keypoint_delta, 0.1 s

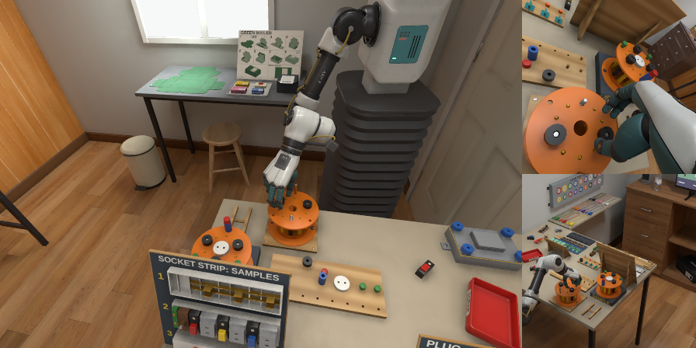R 45 558 537, 1 100 0, -61 1 -79, 38, tips 15 20 125, 24 73 125, 6 74 126, -10 40 65, -22 40 59. Base. Camera 685, -2 65 76, 100 4 0

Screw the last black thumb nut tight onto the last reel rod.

R507477480496499508505499491t500500500m500500500r500500500l501500501 B500500500
